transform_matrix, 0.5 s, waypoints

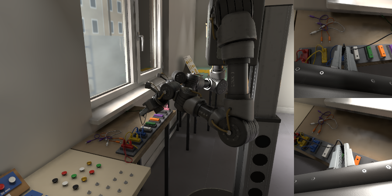R 423 -97 894, 71 29 -65, 40 -92 2, 8. L 422 95 893, 69 -32 -64, -42 -91 0, 8. Base. Camera 170 1004 1235, 24 -93 -27, -97 -24 -2
right matrix: 0.586 0.397 0.707 0.423 0.271 -0.918 0.290 -0.097 0.764 0.021 -0.645 0.894; gripper: 0.008
left matrix: 0.584 -0.419 0.695 0.422 -0.268 -0.908 -0.323 0.095 0.766 0.002 -0.643 0.893; gripper: 0.008
base: 0.000 0.000 0.000

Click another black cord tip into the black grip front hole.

right matrix: 0.586 0.397 0.707 0.423 0.271 -0.918 0.290 -0.097 0.764 0.022 -0.645 0.894; gripper: 0.000
left matrix: 0.584 -0.419 0.695 0.422 -0.268 -0.908 -0.323 0.095 0.766 0.003 -0.642 0.893; gripper: 0.000
base: 0.000 0.000 -0.026
